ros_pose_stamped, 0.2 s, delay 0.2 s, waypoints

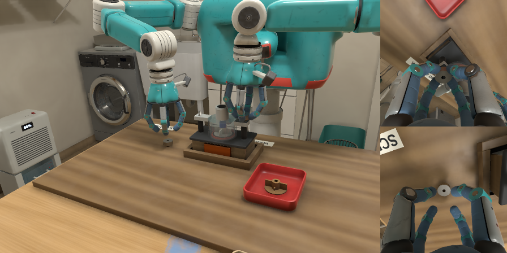R 464 -146 70, 0 -1 -100, 88 48 0, 36, tips 0 -24 123, 25 0 123, 0 25 123, -25 0 123. L 459 69 129, 0 -5 -100, 100 5 -1, 18, tips 0 15 122, 16 0 122, 0 -17 122, -16 0 123. Base. Camera 1098 285 383, -80 -45 -38, -47 88 -7
right_pose: {position: {x: 0.4644, y: -0.1456, z: 0.0697}, orientation: {x: 0.512, y: 0.859, z: -0.003, w: 0.004}}
right_gripper: {position: 0.0358}
right_thumb: {thumb_x: 0.0000, thumb_y: -0.0245, thumb_z: 0.1228}
right_index: {index_x: 0.0247, index_y: 0.0000, index_z: 0.1231}
right_middle: {middle_x: 0.0000, middle_y: 0.0247, middle_z: 0.1230}
right_ring: {ring_x: -0.0245, ring_y: 0.0000, ring_z: 0.1231}
left_pose: {position: {x: 0.4586, y: 0.0691, z: 0.1290}, orientation: {x: 0.688, y: 0.726, z: -0.021, w: 0.017}}
left_gripper: {position: 0.0182}
left_thumb: {thumb_x: 0.0000, thumb_y: 0.0151, thumb_z: 0.1224}
left_index: {index_x: 0.0156, index_y: 0.0000, index_z: 0.1218}
left_middle: {middle_x: 0.0000, middle_y: -0.0166, middle_z: 0.1224}
left_ring: {ring_x: -0.0160, ring_y: 0.0000, ring_z: 0.1225}
base: {forward: 0.0000, left: 0.0000, turn_left: 0.000}

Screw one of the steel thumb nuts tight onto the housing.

right_pose: {position: {x: 0.4640, y: -0.1455, z: 0.0702}, orientation: {x: 0.514, y: 0.858, z: -0.003, w: 0.005}}
right_gripper: {position: 0.0356}
right_index: {index_x: 0.0245, index_y: 0.0000, index_z: 0.1235}
right_middle: {middle_x: 0.0000, middle_y: 0.0243, middle_z: 0.1236}
right_ring: {ring_x: -0.0249, ring_y: 0.0000, ring_z: 0.1233}
left_pose: {position: {x: 0.4578, y: 0.0699, z: 0.1266}, orientation: {x: 0.849, y: 0.528, z: -0.017, w: 0.022}}
left_gripper: {position: 0.0040}
left_thumb: {thumb_x: 0.0000, thumb_y: 0.0006, thumb_z: 0.1149}
left_index: {index_x: -0.0059, index_y: 0.0000, index_z: 0.1092}
left_middle: {middle_x: -0.0010, middle_y: 0.0061, middle_z: 0.1094}
left_ring: {ring_x: 0.0070, ring_y: 0.0000, ring_z: 0.1094}
base: {forward: -0.0003, left: 0.0000, turn_left: 0.000}
